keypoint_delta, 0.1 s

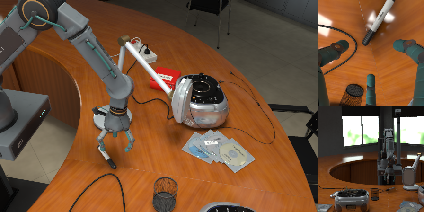R -120 771 715, -10 99 -7, 79 12 60, 83, tips 0 -49 147, 43 25 147, -43 25 147. Camera 1663, 4 63 78, 100 -6 0

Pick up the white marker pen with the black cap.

R501523501496500499505500502t500500500i500501500m500501500
